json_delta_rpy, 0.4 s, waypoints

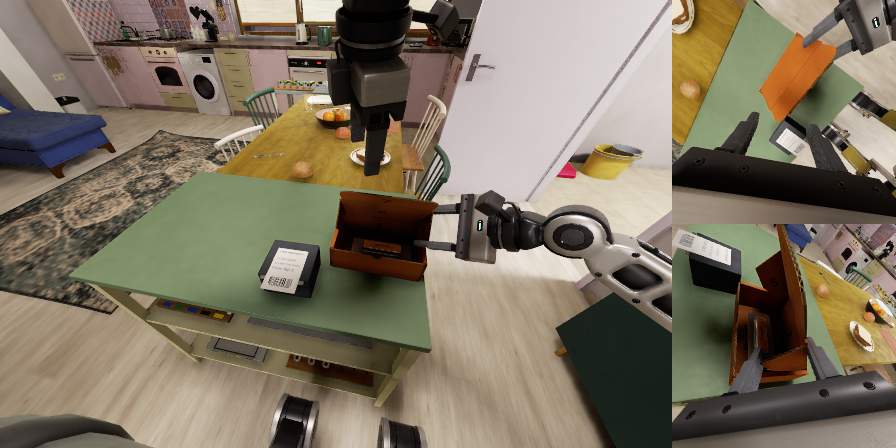R 475 -95 117, 42 76 -50, 78 -2 62, 56. L 437 35 286, 23 -1 -97, -90 -37 -21, 67. Base. Camera 121 16 430, 72 14 -68, 19 -98 0

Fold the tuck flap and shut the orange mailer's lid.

{"right": {"position": {"x": 0.0, "y": 0.0, "z": -1.0}, "rotation": {"roll": -0.4, "pitch": 0.2, "yaw": 0.2}, "grip": 0.47}, "left": {"position": {"x": 43.6, "y": -47.8, "z": -11.9}, "rotation": {"roll": 1.3, "pitch": 8.8, "yaw": -14.8}, "grip": 0.62}, "base": {"forward": 0.0, "left": -0.1, "turn_left": 0.0}}
